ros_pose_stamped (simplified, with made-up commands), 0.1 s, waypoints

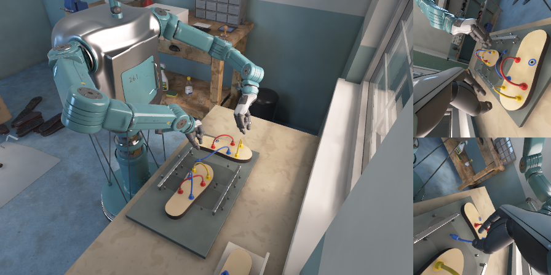R 451 -73 125, 31 6 -95, -18 98 0, 8, tips 15 30 124, 16 63 125, 6 44 75. L 587 74 151, 39 -10 -92, 18 98 -4, 9, tips 15 -30 124, 15 -64 126, 7 -44 74. Base. Camera 806 -745 817, -33 68 -65, 89 46 3
right_pose: {position: {x: 0.4515, y: -0.0731, z: 0.1254}, orientation: {x: -0.092, y: 0.983, z: 0.014, w: 0.160}}
right_gripper: {position: 0.0083}
right_thumb: {thumb_x: 0.0149, thumb_y: 0.0300, thumb_z: 0.1241}
right_index: {index_x: 0.0155, index_y: 0.0632, index_z: 0.1249}
right_middle: {middle_x: 0.0064, middle_y: 0.0436, middle_z: 0.0746}
left_pose: {position: {x: 0.5873, y: 0.0745, z: 0.1506}, orientation: {x: 0.083, y: 0.975, z: -0.035, w: 0.202}}
left_gripper: {position: 0.0090}
left_thumb: {thumb_x: 0.0151, thumb_y: -0.0298, thumb_z: 0.1245}
left_index: {index_x: 0.0150, index_y: -0.0641, index_z: 0.1256}
left_middle: {middle_x: 0.0067, middle_y: -0.0435, middle_z: 0.0739}
base: {forward: 0.0000, left: 0.0000, turn_left: 0.000}

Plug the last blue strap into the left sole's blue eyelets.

right_pose: {position: {x: 0.4692, y: -0.0801, z: 0.1276}, orientation: {x: 0.133, y: 0.984, z: -0.017, w: 0.121}}
right_gripper: {position: 0.0084}
right_thumb: {thumb_x: 0.0149, thumb_y: 0.0301, thumb_z: 0.1243}
right_index: {index_x: 0.0150, index_y: 0.0644, index_z: 0.1257}
right_middle: {middle_x: 0.0063, middle_y: 0.0435, middle_z: 0.0742}
left_pose: {position: {x: 0.5871, y: 0.0744, z: 0.1504}, orientation: {x: 0.084, y: 0.975, z: -0.036, w: 0.201}}
left_gripper: {position: 0.0089}
left_thumb: {thumb_x: 0.0151, thumb_y: -0.0289, thumb_z: 0.1247}
left_index: {index_x: 0.0147, index_y: -0.0646, index_z: 0.1255}
left_middle: {middle_x: 0.0066, middle_y: -0.0433, middle_z: 0.0740}
base: {forward: -0.0001, left: -0.0006, turn_left: 0.000}
